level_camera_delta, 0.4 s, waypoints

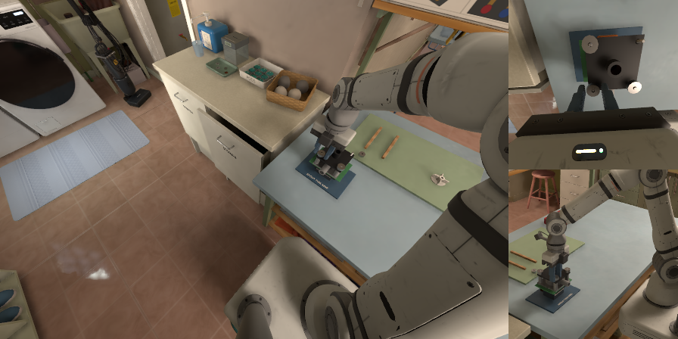R 229 493 376, 0 100 0, 75 0 -67, 30. Base. Camera 626, 0 85 53, 100 0 0

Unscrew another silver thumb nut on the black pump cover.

R500500500500612500500 B500500500
